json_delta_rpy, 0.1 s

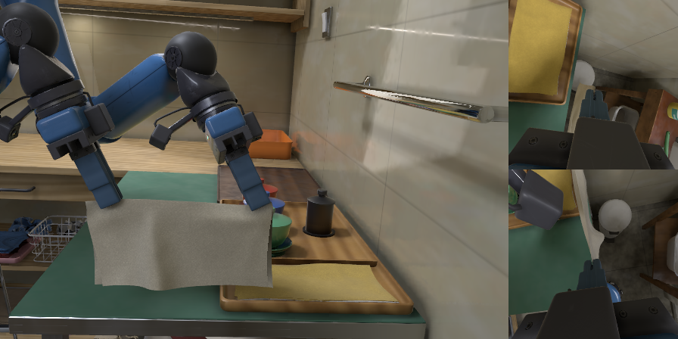R 443 -4 976, 40 18 -90, 41 -91 0, 2. L 623 84 976, 55 -12 -83, 38 -85 37, 2. Base. Camera 825 -521 1159, -32 92 -22, 94 34 6

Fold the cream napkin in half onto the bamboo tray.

{"right": {"position": {"x": 7.2, "y": 2.3, "z": -0.2}, "grip": 0.00}, "left": {"position": {"x": 7.8, "y": 2.7, "z": -0.2}, "rotation": {"roll": -0.3, "pitch": -0.1, "yaw": 0.2}, "grip": 0.00}}
